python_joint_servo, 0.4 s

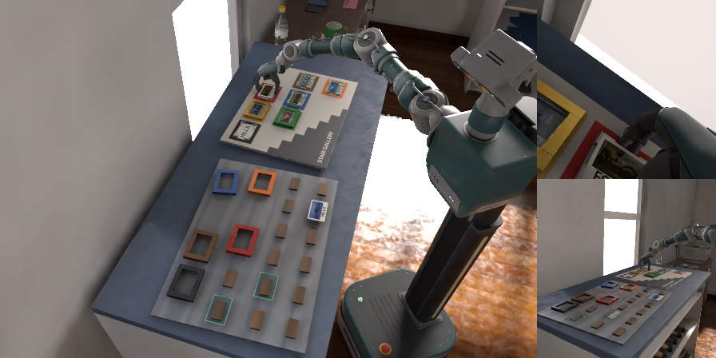R joints 60 93 -97 47 136 -31 -26, 318 -806 28, 1 2 -100, 78 -63 0, 52, tips 15 9 124, 24 76 125, 6 76 125, -10 43 56, -22 41 51. Torso joints 714. Base. Camera 792 577 1144, -22 -62 -75, -95 32 1
arm.servo_j([1.048, 1.624, -1.688, 0.814, 2.378, -0.538, -0.455])
arm.gripper.move(0.052)
arm.move_thumb(0.015, 0.009, 0.124)
arm.move_index(0.024, 0.076, 0.125)
arm.move_middle(0.006, 0.076, 0.125)
arm.move_ring(-0.010, 0.043, 0.056)
arm.move_little(-0.022, 0.041, 0.051)
torso.move(0.714)
base.move(0.000, 0.000, 0.000)

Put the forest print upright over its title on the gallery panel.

arm.servo_j([1.057, 1.653, -1.643, 0.852, 2.286, -0.559, -0.391])
arm.gripper.move(0.074)
arm.move_thumb(0.015, -0.002, 0.124)
arm.move_index(0.024, 0.091, 0.125)
arm.move_middle(0.006, 0.091, 0.125)
arm.move_ring(-0.010, 0.041, 0.060)
arm.move_little(-0.022, 0.040, 0.054)
